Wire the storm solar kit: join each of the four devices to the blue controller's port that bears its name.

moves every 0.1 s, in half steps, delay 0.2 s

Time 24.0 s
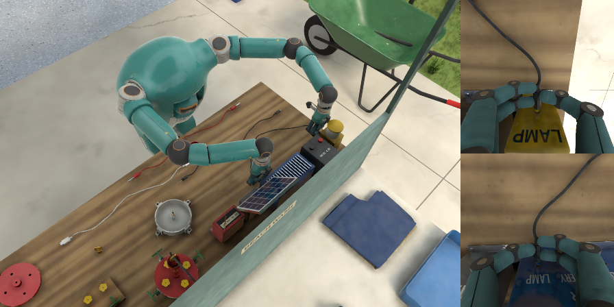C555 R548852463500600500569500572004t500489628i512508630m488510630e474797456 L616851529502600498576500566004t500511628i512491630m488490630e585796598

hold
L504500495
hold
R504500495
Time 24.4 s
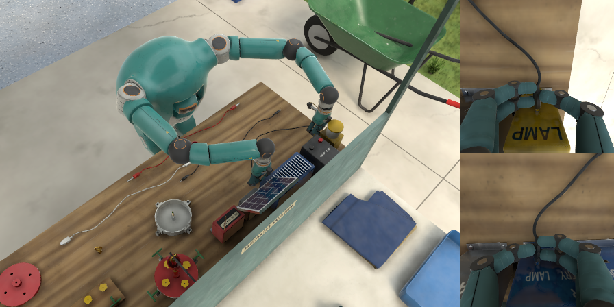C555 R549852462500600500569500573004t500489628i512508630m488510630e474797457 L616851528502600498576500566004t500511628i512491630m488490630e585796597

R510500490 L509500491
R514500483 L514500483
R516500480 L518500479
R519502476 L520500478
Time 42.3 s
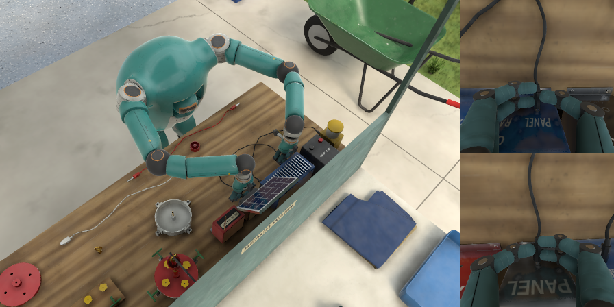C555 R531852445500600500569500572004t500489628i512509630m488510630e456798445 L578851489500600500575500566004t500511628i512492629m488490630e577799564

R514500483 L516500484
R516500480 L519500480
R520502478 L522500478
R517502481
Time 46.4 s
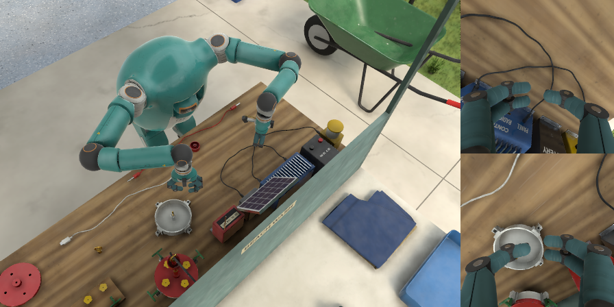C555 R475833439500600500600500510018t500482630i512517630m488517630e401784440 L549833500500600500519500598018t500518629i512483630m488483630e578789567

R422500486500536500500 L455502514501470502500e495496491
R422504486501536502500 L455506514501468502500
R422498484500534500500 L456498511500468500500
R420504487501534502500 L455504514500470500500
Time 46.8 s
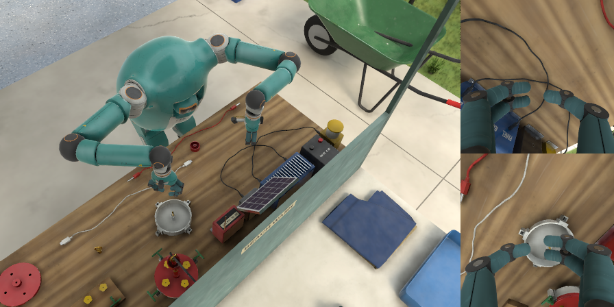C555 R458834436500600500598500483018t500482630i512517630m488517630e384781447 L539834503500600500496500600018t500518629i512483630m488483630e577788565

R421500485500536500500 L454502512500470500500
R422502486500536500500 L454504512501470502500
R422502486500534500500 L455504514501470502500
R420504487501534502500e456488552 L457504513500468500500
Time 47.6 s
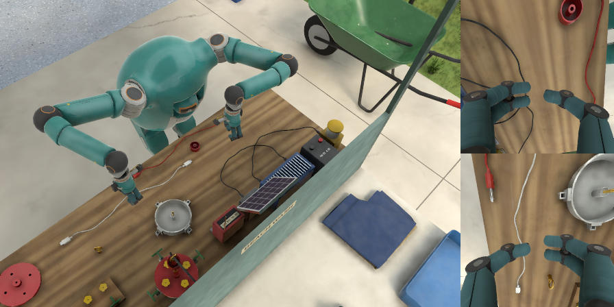C555 R423835430500600500576500435018t500482630i512517630m488517630e360773470 L519835508500600500451500587018t500518629i512483630m488483630e573785559

R441514492498510501500 L461512512501486502500
R453512494 L467512511
R466508496 L476510506
R480506497 L486506503500500500500
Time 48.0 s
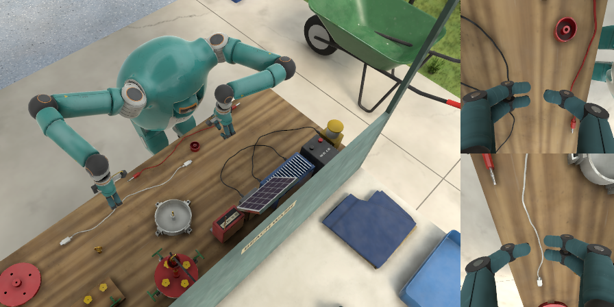C555 R408837428499600500564500423018t500482630i512517630m488517630e355771480 L510837511500600500437500577018t500518629i512483630m488483630e570784554

L495502503
hold
R500498500
hold
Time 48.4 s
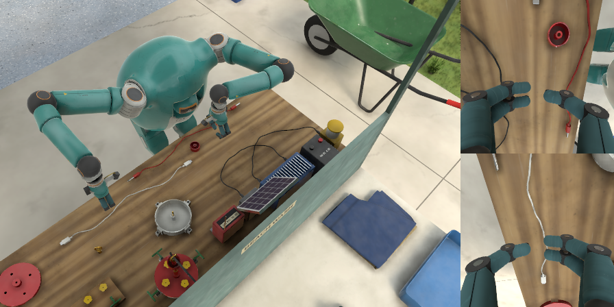C555 R403839428500600500564500423018t500482630i512517630m488517630e354770482 L506838512500600500436500577018t500518629i512483630m488483630e569785552

B500499500
B500494500
B499488500
B499482499
L496500497 B499477499
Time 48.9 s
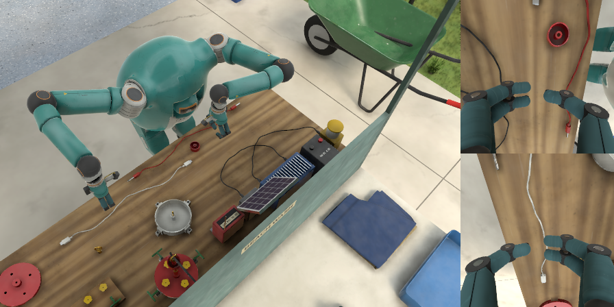C555 R403838427499600500564500423018t500482630i512517630m488517630e353770482 L506838512500600500436500577018t500518629i512483630m488483630e568785552

R499502498 B499473499
B498469500
B498466500
B498465499
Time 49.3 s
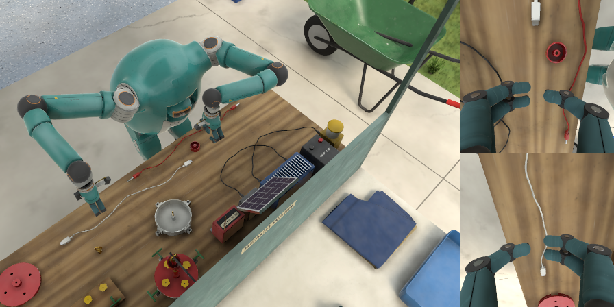C555 R395838421499600500564500423018t500482630i512517630m488517630e346770476 L498838506500600500437500577018t500518629i512483630m488483630e561785545

B498465499
B498466499
B498468499
B498470499
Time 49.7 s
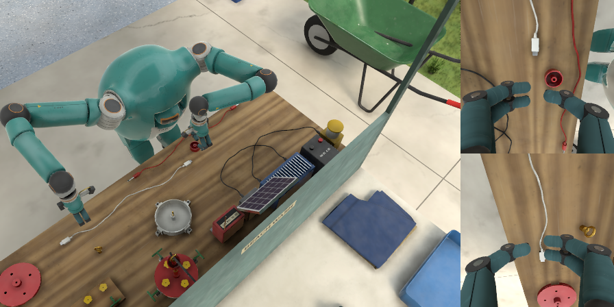C555 R383839411500600500564500423018t500482630i512517630m488517630e334770466 L486838495500600500437500577018t500518629i512483630m488483630e550785535

B498474500
B499479500
B499485499
B499490499
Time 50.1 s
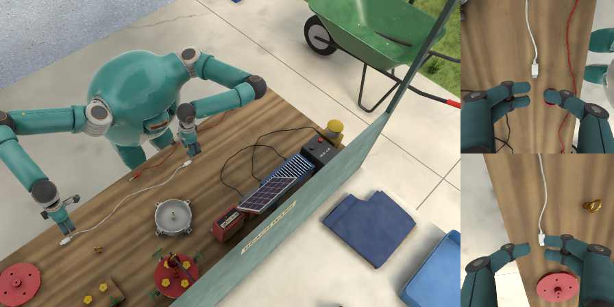C555 R373839402500600500563500423018t500482630i512517630m488517630e324770458 L476838487500600500437500578018t500518629i512483630m488483630e539785526

hold
hold
hold
hold
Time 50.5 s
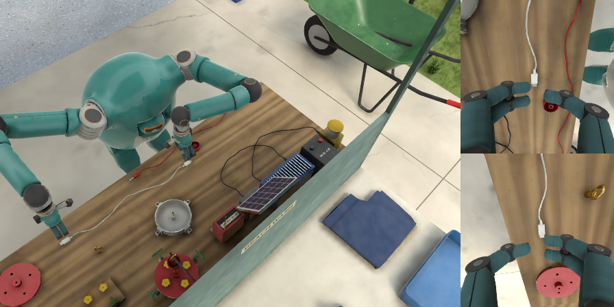C555 R369839400500600500563500423018t500482630i512517630m488517630e320770455 L472838484500600500437500578018t500518629i512483630m488483630e536785523

hold
hold
R503518496t500495499i500505500m500505500 L502518499t500505500i500495500m500495500
R508536493500498500500 L505536497500498500500
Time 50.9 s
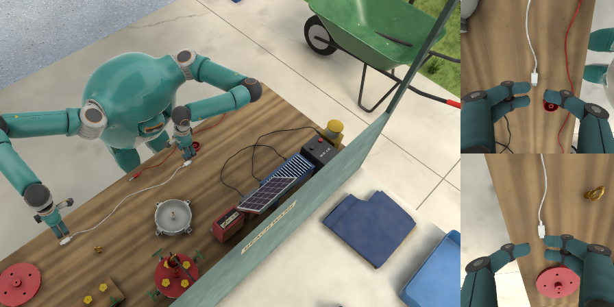C555 R369839400500600500563500423018t500482630i512517630m488517630e320770455 L473838484500600500437500578018t500518629i512483630m488483630e536785523

R509554491500496500500t500496500 L506552494500496500500m500496500
R507564492 L503560494t500502500
R504562495500498500500 L503560496500498500500
R501554497 L502554499
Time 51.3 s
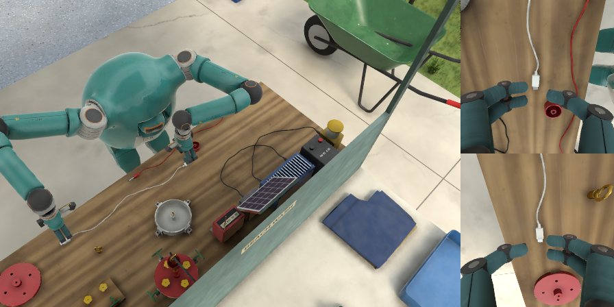C555 R370846399500600500564500423027t500477629i512521630m488521630e322770452 L473845483500600500436500577027t500522629i512479630m488478631e536789523

R500546500 L500544500
R500538500 L500536500
R500528500 L500526500
R500520500 L500520500
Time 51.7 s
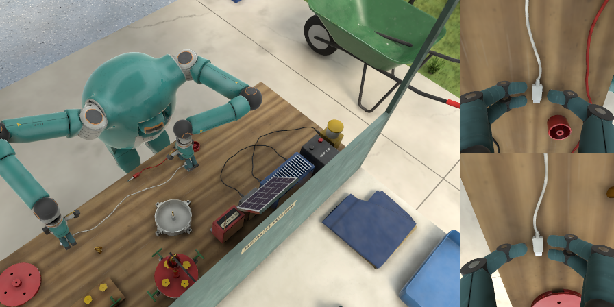C555 R371857398500600500565500424028t500477630i512522630m488522630e324771448 L474856483500600501435499576028t500523629i512478630m488478631e537796522

hold
hold
Li500500501
Ri500500501
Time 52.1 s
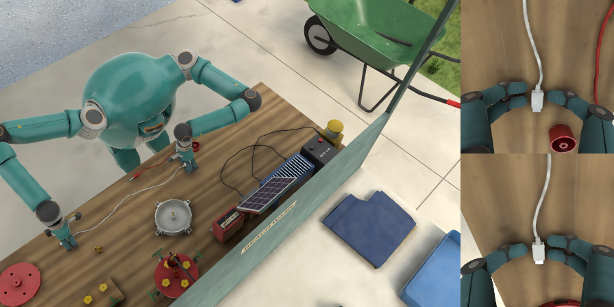C555 R371862398500600500565500424028t500477629i512522630m488522630e324771447 L474861483500600500435500576028t500523629i512478630m488478630e537799522

Rt500504501i500496501m500496501 Lt500495501i500504501m500504501
Rt500505501
Ri500495500m500495500 Li500505500m500505500
R500506500i500495500m500495500 Lt500497500i500505500m500505500
Rt500502500i500495500m500495500 Li500505500m500505500
Ri500495500m500495500 L500504500t500498500i500505500m500505500
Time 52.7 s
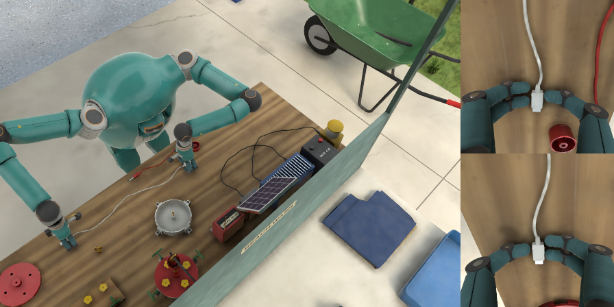C555 R371862398500600500565500424019t500482629i512518630m488518630e324771447 L474861483500600500435500576019t500518630i512482630m488482630e537799522

Rt500503500i500495500m500495500 Lt500497500i500505500m500505500
Rt500498501i500496501m500498501 Lt500501500i500505500m500499500
Rt500499500i500501500m500500501 Lt500502500i500505500m500499500
Rt500505498i500496498m500496498 Li500505500
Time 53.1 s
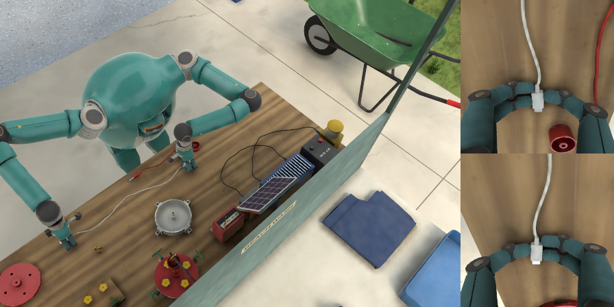C555 R371862398500600500565500424014t500483629i512513630m488514630e324771447 L474861483500600500435500576013t500517629i512487630m488486630e537799522

Rt500512494i500492495m500491495 Lt500499500i500499500
Rt500517491i500488493m500487493 Lt500492497i500503498m500505498
Rt500515491 Lt500486493i500507495m500510495
Rt500516491i500488494m500486493 Lt500483490i500512493m500514493
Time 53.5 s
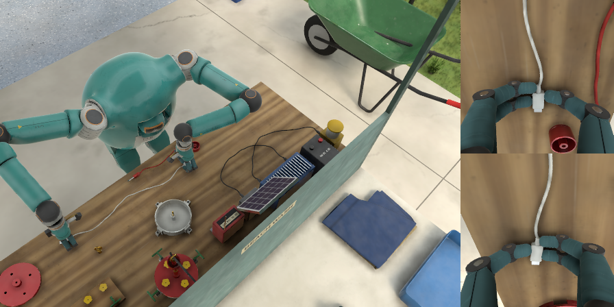C555 R371862398500600500565500424011t500484628i512510629m488513630e324771447 L474861483500600500435500576013t500518629i512491630m488486630e537799522

R500502500m500485493 L500500500t500484490i500513493m500514493
R500496500 L500494500
R500490500 L500486500t500484490
R501478502t500517489i500488493m500484491 L498476501i500513493m500515493
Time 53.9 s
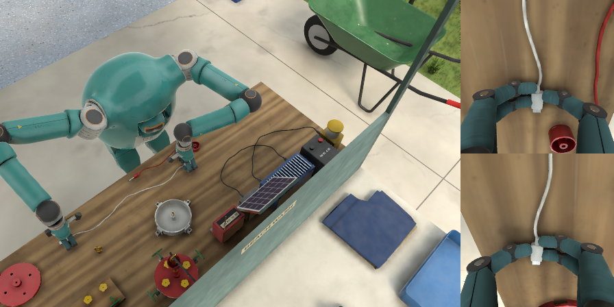C555 R371862398500600500565500424010t500485628i512509629m488513630e324771447 L474861483500600500435500576009t500515628i512492629m488486630e537799522

R502468504t500514492i500490495m500486493e491502512 L496468497
R506460506t500513493i500491496m500488494 L494462494
R508462507 L491462491t500483489m500516492
R506476506 L493478495
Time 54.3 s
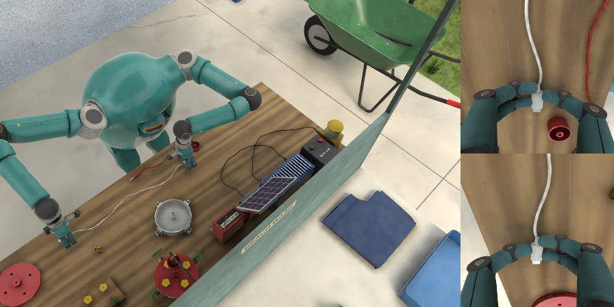C555 R371856398500600500565500424009t500485629i512509629m488513631e323771449 L473855482500600500435500576008t500515629i512492630m488487630e537796522

L497492499
hold
hold
hold
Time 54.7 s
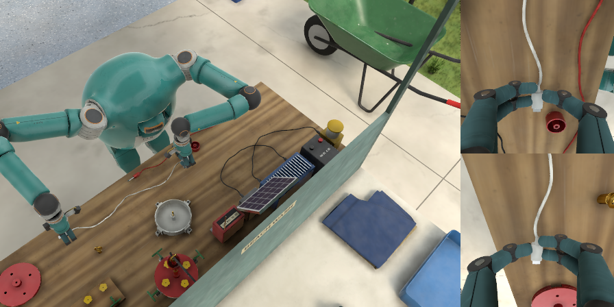C555 R372852399500600500565500424009t500485629i512509630m488513631e323771450 L472851482500600500435500576008t500515629i512492630m488487631e535793521

hold
hold
L500502500
hold
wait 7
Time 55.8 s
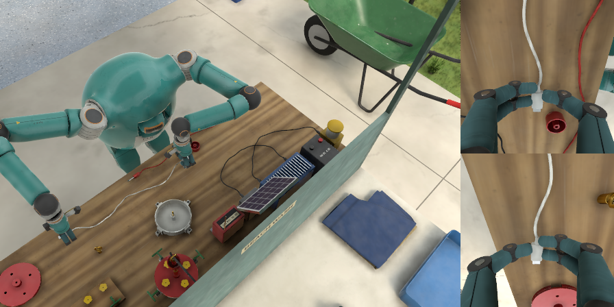C555 R372852399500600500565500424009t500485629i512509630m488513631e323771450 L472852482500600500435500576008t500515629i512492630m488487631e535793521

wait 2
R500496500 L503496501
R503478501 L503478501
R505456502499498498500 L503458501
R505434502500494500500 L505434502499504498500e497454506
R508418502500488500500 L508418502499510498500e497446511
R515412503500478500500 L513412502500520500500
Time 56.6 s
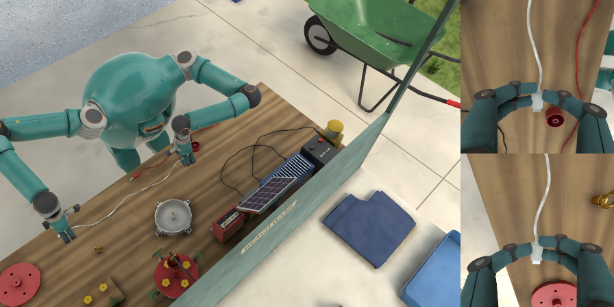C555 R372849399500600500565500424009t500485629i512509630m488513631e322771451 L473848482500600500435500576008t500515629i512492630m488487631e536791521

R525418504500468500500e504508486 L521418505500528500500
R544432505500464500500t500515491i500489494m500486493 L539432508500532500500
R562444509500464500500t500516490i500488493m500485492 L554444511500534500500
R577460512501464502500 L569460512500534500500
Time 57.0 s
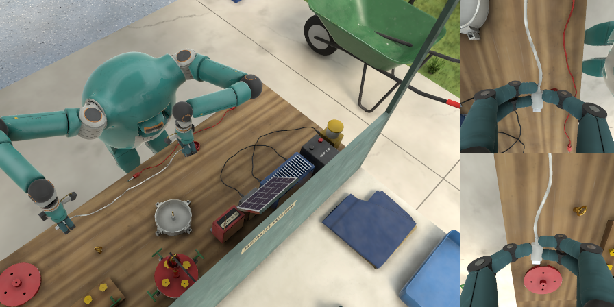C555 R376830400500600500577500436009t500485629i512509630m488513631e322771451 L475829482500600499446501584008t500515629i512492630m488487631e536781525

R585478513501464502500t500513492i500491495m500487493e523506462 L577478515502532499500e528482562
R589492512500462500500e548516437 L580490513502532499500e528486567
R590498514501462502500 L578494514500532500500
R595496514500464500500 L580498513499532498500
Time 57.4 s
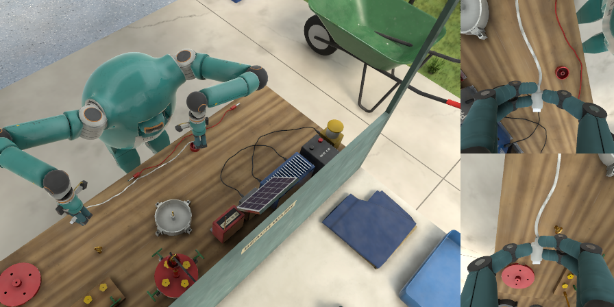C555 R391820402500600499591500459009t500485629i512509630m488513631e328772441 L490820485500600500469500595008t500515629i512492630m488487631e542778536

R593504515500466500500 L581504515500532500500
R590500514499464498500 L579500515500534500500e517506555
R590500514499464498500 L578500514499534498500e510490556
R591500516500464500500 L577500512499532498500e508496548
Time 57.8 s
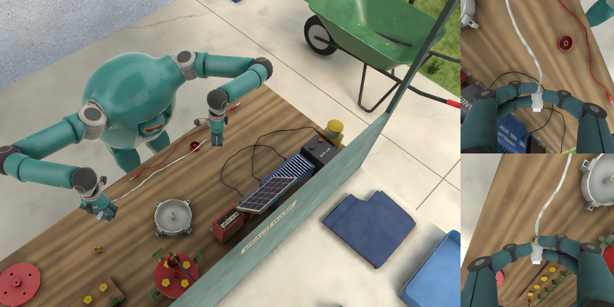C555 R411820405499600499599500485009t500485629i512509630m488513631e342777426 L507819488500600499492501600008t500515629i512492630m488487631e547780548

R593500515500464500500 L578500514500532500500e509506545
R591502516500464500500 L578502514500534500500
R591498516497464499500e588504474 L577496512497534499500
R591500516499464498500 L576500513500532500500
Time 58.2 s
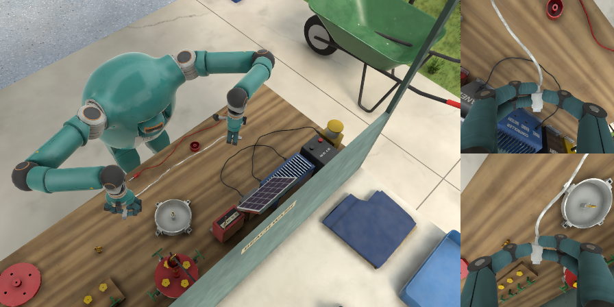C555 R431820408500600499599501513009t500485629i512509630m488513631e360782416 L524820491500600499517501599008t500515629i512492630m488487631e549780559

R593500515499464498500 L578500514500532500500
R590504514499464498500 L577504512500534500500
R591508516497464499500 L577506510499534498500
R592516518497464499500 L572516506499532498500
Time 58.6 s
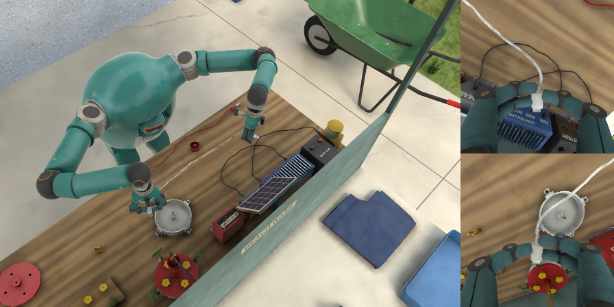C555 R451820411500600499592500540009t500485629i512509630m488513631e379783411 L541819494499600499540502592008t500515629i512492630m488487631e550782566

R592526522499464498500 L564526501499532498500
R591536528499466498500 L545538491500532500500
R590544535499470498500 L527544478500528500500
R585554538500478500500e580518520 L511554471500520500500
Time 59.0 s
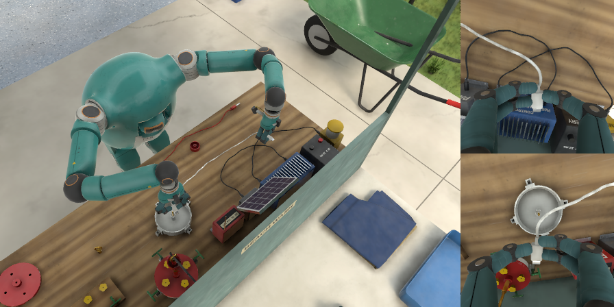C555 R471823415501600498578500563009t500485629i512509630m488513631e399786411 L557823496499600499561502579008t500515629i512492630m488487631e551786568

R580560538500486500500 L503560469499512498500
R569560535t500515491i500489494m500486493 L501562470e501520481
R560560531t500514491i500490494 L501558472
R549552523t500513492i500491495m500487493 L502552478
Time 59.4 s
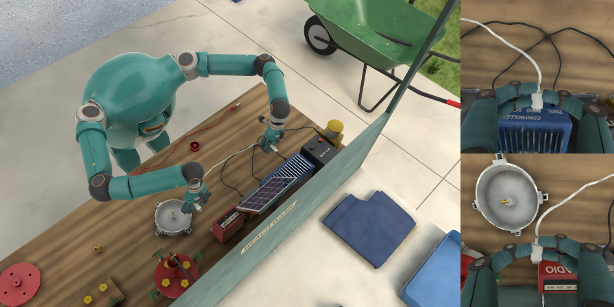C555 R490834423501600498565501576009t500485629i512509630m488513631e417791415 L561834490498600499573502568008t500515629i512492630m488487631e552791563

R536544515 L507546487
R524534507 L509534495
R515526503 L508524498
R508512502 L504512500
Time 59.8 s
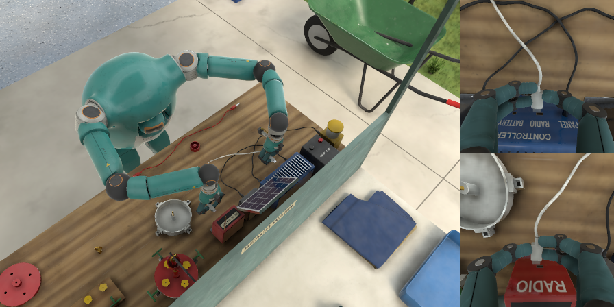C555 R500845427501600498565500576009t500485629i512509630m488513631e427797419 L561845486499600499573502568008t500515629i512492630m488487631e552795560

hold
hold
hold
hold
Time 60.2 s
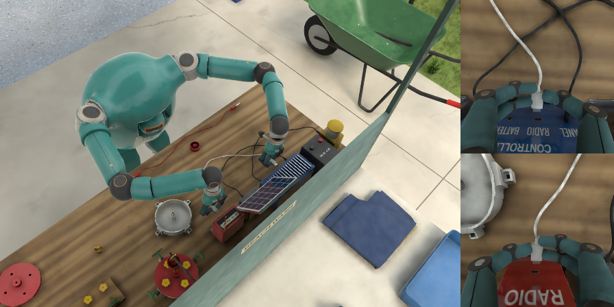C555 R503849428502600498565500576009t500485629i512509630m488513631e429799420 L563849485499600499573502568008t500515629i512492630m488487631e552797559

hold
R508508486498500501500 L513506491501500502500
R518516474 L524512482
R520514478 L523512483
R515506485 L514506488
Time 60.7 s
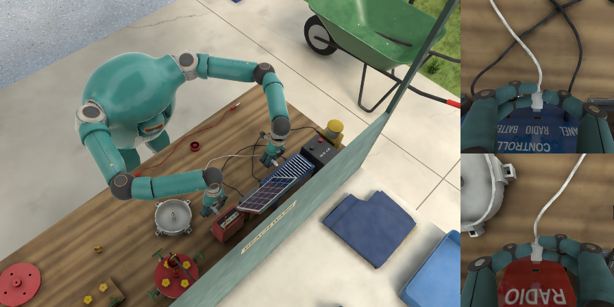C555 R505850426501600498565501576009t500485629i512509630m488513631e429799420 L564850484498600499573502568008t500515629i512492630m488487631e552797558

R509500491 L509500491
R507498492 L507500492
R509500491500502500500 L509500491
R509500491 L509500491
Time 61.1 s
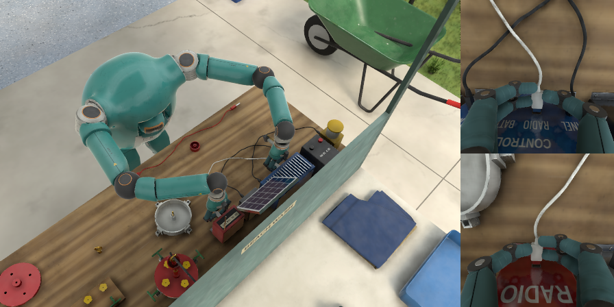C555 R507852424501600498565501576009t500485629i512509630m488513631e432800422 L567851482498600499573502568008t500515629i512492630m488487631e551798554

R505500493t500514492i500490495m500486493 L508500493
Rt500516490i500488493m500485492
R504502495t500517489i500487493m500484491 L504500495498500501500
Rt500518488i500486492m500483490
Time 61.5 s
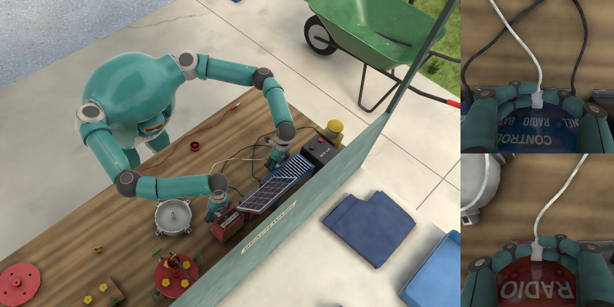C555 R508851422501600498566501576009t500485630i512509630m488513631e434800423 L568851481498600499573502568008t500515629i512492630m488487631e551799552

hold
R506502494
R510502490 L509500491
R514500483 L515500485
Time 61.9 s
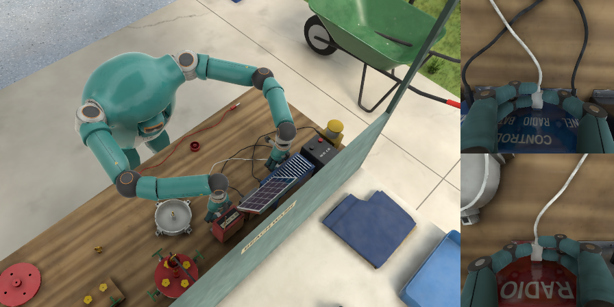C555 R508851422501600498566501575009t500485630i512509630m488513631e434800423 L568851480498600499573503568008t500515629i512492630m488487631e551799553

R516500480 L519500480
R520502478 L519502480
R515502482 L518500483
R515504482
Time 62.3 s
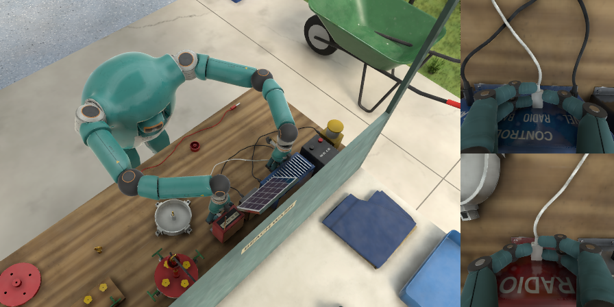C555 R510851421501600498565501576009t500485630i512509630m488513631e435800425 L569851479497600499573503568009t500515629i512492630m488487631e550799550

hold
hold
R505504493 L508500493
R498504501 L499500503
R496504502 L497500504
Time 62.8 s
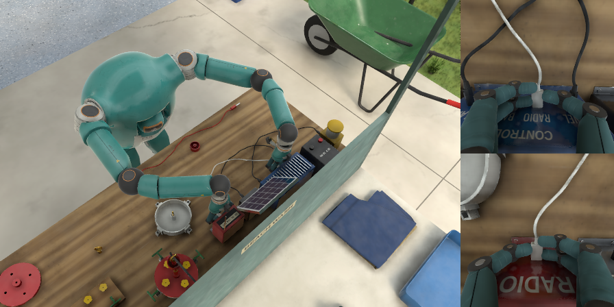C555 R510851421501600498565501576009t500485630i512509630m488513631e436800425 L569851479497600499573503568009t500515629i512492630m488487631e550799550

R496504502501500502500
hold
R498502501
hold
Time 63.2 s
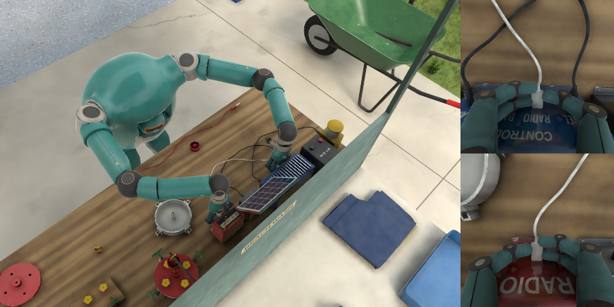C555 R509851421501600497565501576009t500485630i512509630m488513631e434800424 L569851479498600498573503568008t500515629i512492630m488487631e551799552

hold
Rt500516489i500489493m500485491 Lt500484490i500512493m500514492
Rt500508494i500497497m500493495 Lt500492495i500503497m500506496
Rt500498499i500507500m500503498 Lt500502499i500492500m500497499
Rt500495500i500511501m500507499 Lt500506500i500489501m500494500
Rt500494501i500511502m500507500 Lt500507501i500488501m500494500
Rt500494501 L500500500t500505501i500493501m500495500
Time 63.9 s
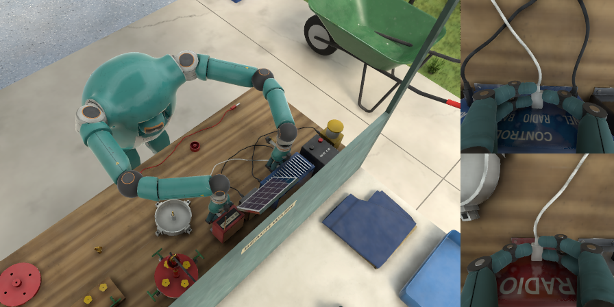C555 R509851421501600498565501576009t500485629i512509629m488513631e434800424 L569851480498600499573503568009t500515629i512491630m488487631e551799552

Rt500498500i500503500m500502500 Lt500502500i500497500m500498500
Ri500500499
R498490501t500501500i500499500 L499492503
R492472502 L496476505e500482504
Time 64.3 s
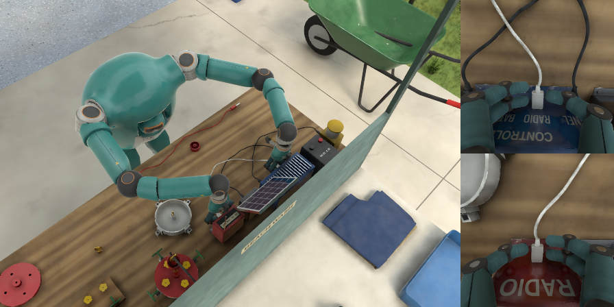C555 R509851422501600498565501576025t500478630i512520631m488520630e434800424 L569851480498600499573503568024t500520629i512480631m488480631e551799552

R477452504 L483456507
R452442504e453466473 L464444513
R430442502500504500500 L450446516500494500500t500499500
R422448500500514500500 L445452517500482500500
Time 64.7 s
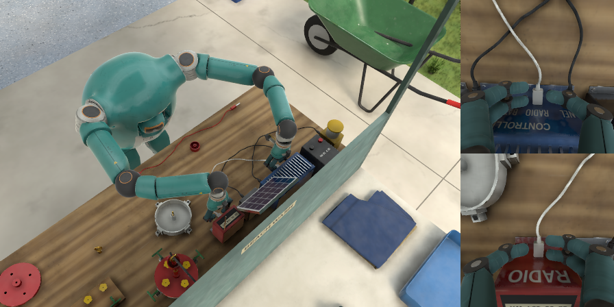C555 R507846422501600498565501576024t500479630i512520631m488520630e432797422 L568846481498600499573503568024t500521629i512480631m488480631e551796553

R418464497503524501500 L445466517502474499500
R417476495503530501500 L444476515503470501500
R418484493501534502500 L442482511501468502500
R419492490501534502500 L441488512500468500500
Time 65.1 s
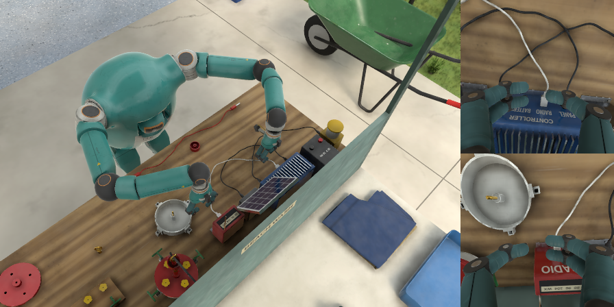C555 R490835422501600497573501569023t500479630i512519631m488520630e417792415 L556836484499600498565502576024t500520629i512480631m488480631e551791558

R419496490503536501500 L441494512500466500500
R417500491503536501500e418490488 L441498512501466502500e500490509
R416502489501534502500 L441500512501468502500e498488501
R418502488501534502500 L440502511500468500500
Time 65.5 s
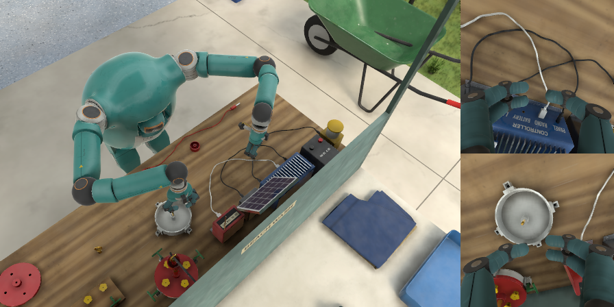C555 R472833420501600498588501548023t500479630i512519631m488520630e400791410 L543833487499600498545502589023t500520629i512480631m488480631e551790560

R418500488503536501500 L440502511500468500500
R418502488503536501500 L440502511503466501500
R416502489501536502500 L440502511503466501500
R416502489501534502500 L440502511501468502500
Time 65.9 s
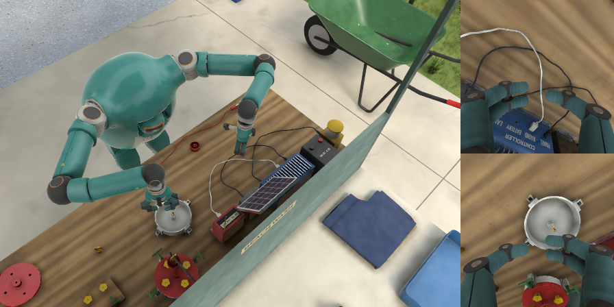C555 R456833418500600498597501526023t500479630i512519631m488520630e381788410 L532833489500600498525502597023t500520629i512480631m488480631e551788561

R418502488500534500500 L440502511500468500500
R418502488502534499500 L440502511500466500500
R415500487503536501500 L438502512501466502500
R416500489501536502500 L440502511501468502500e495488478
